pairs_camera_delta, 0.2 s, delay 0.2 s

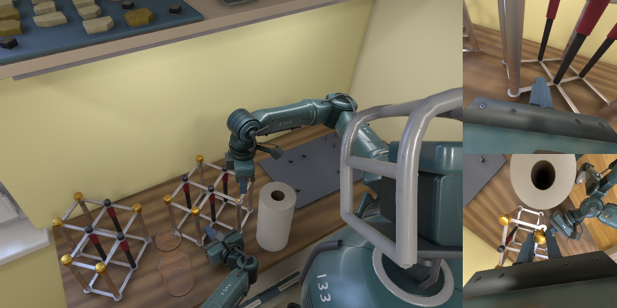R 30 85 891, 1 73 68, 8 68 -73, 23. L -73 241 1027, -54 -33 77, 82 -40 41, 0. Base. Camera 906, -1 -73 -69

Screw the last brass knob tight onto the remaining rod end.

R: position x=-10 y=+20 z=+11 rotation rx=-0.3 ry=-2.2 rz=-1.6 grip=-8 | L: position x=+0 y=+8 z=+5 rotation rx=-1.3 ry=+0.5 rz=-0.7
